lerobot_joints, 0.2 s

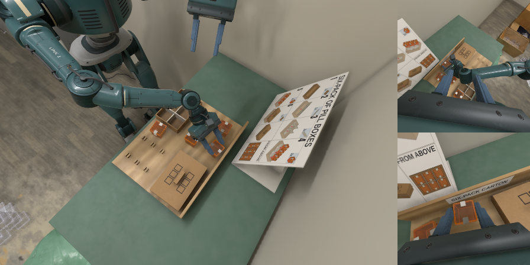R joints 81 3 -98 56 -138 56 71, 694 6 58, 72 1 -69, 2 -100 1, 50. L joints 90 25 -47 87 -97 93 5, 539 54 375, 37 -52 -77, -81 -58 0, 48. Torso joints 382. Camera 807 -271 739, -26 35 -90, 70 71 8
{"right_j1.pos": 80.9, "right_j2.pos": 2.6, "right_j3.pos": -97.9, "right_j4.pos": 56.0, "right_j5.pos": -137.7, "right_j6.pos": 55.7, "right_j7.pos": 71.5, "right_grip.pos": 45, "left_j1.pos": 89.9, "left_j2.pos": 24.6, "left_j3.pos": -46.7, "left_j4.pos": 86.8, "left_j5.pos": -97.2, "left_j6.pos": 93.4, "left_j7.pos": 4.7, "left_grip.pos": 44, "t1.pos": 382.2}

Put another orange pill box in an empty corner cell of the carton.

{"right_j1.pos": 80.8, "right_j2.pos": 2.7, "right_j3.pos": -97.9, "right_j4.pos": 55.9, "right_j5.pos": -137.7, "right_j6.pos": 55.5, "right_j7.pos": 71.5, "right_grip.pos": 10, "left_j1.pos": 89.9, "left_j2.pos": 24.6, "left_j3.pos": -46.7, "left_j4.pos": 86.7, "left_j5.pos": -97.2, "left_j6.pos": 93.4, "left_j7.pos": 4.6, "left_grip.pos": 44, "t1.pos": 382.2}
